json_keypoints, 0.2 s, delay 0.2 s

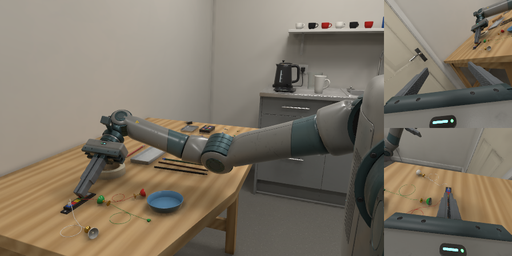R 770 -45 32, -8 82 -57, 100 9 0, 4. L 565 345 116, 87 -48 -7, -46 -77 -43, 128. Camera 173 477 409, 43 -87 -25, -90 -44 1
{"right": {"points": [778.7, -143.1, 100.9, 757.8, -46.3, 32.1, 781.2, -44.1, 32.2]}, "left": {"points": [460.4, 403.6, 124.8, 530.7, 288.3, 84.3, 599.4, 402.6, 148.3]}}

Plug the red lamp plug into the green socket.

{"right": {"points": [778.3, -142.2, 96.5, 756.9, -45.8, 27.3, 780.5, -43.5, 27.3]}, "left": {"points": [460.8, 403.6, 124.6, 531.1, 288.3, 84.0, 599.8, 402.7, 148.2]}}
